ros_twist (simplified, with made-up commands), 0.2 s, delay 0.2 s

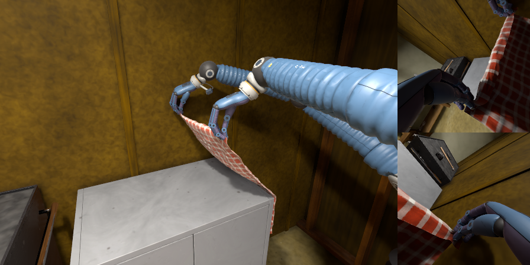R 867 -667 1216, 21 -27 -94, 97 19 16, 0, tips 15 33 144, 24 47 143, 7 48 143, -11 41 138. L 702 -318 1216, 11 0 -99, -99 8 -11, 0, tips 14 -33 144, 24 -46 142, 6 -46 143, -10 -42 138. Camera 796 334 1455, -2 -94 -33, -100 2 -1

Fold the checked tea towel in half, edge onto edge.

right_twist: {linear: {x: 0.170, y: 0.078, z: 0.002}, angular: {x: 0.00, y: -0.19, z: 0.08}}
right_gripper: {position: 0.000}
right_thumb: {thumb_x: 0.000, thumb_y: 0.000, thumb_z: 0.000}
right_index: {index_x: 0.000, index_y: 0.000, index_z: 0.000}
right_middle: {middle_x: 0.000, middle_y: 0.000, middle_z: 0.000}
right_ring: {ring_x: 0.000, ring_y: 0.000, ring_z: 0.000}
left_twist: {linear: {x: 0.167, y: 0.077, z: 0.003}, angular: {x: -0.06, y: -0.08, z: 0.02}}
left_gripper: {position: 0.000}
left_thumb: {thumb_x: 0.000, thumb_y: 0.000, thumb_z: 0.000}
left_index: {index_x: 0.000, index_y: 0.000, index_z: 0.000}
left_middle: {middle_x: 0.000, middle_y: 0.000, middle_z: 0.000}
left_ring: {ring_x: 0.000, ring_y: 0.000, ring_z: 0.000}
